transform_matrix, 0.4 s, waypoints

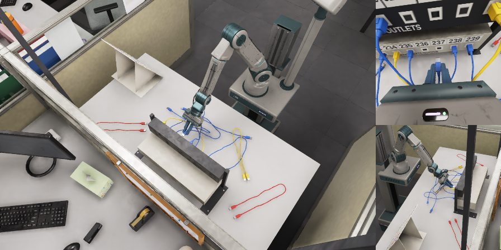R 603 -127 114, 70 0 -71, -1 -100 -1, 13. Base. Camera 1088 348 1431, -35 -33 -88, -63 77 -4
matrix: 0.715 -0.013 0.699 0.603 -0.018 -1.000 0.000 -0.127 0.699 -0.013 -0.715 0.114; gripper: 0.013
base: 0.000 0.000 0.000

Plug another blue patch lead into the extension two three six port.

matrix: 0.716 -0.010 0.698 0.628 -0.015 -1.000 0.000 -0.087 0.698 -0.011 -0.716 0.096; gripper: 0.000
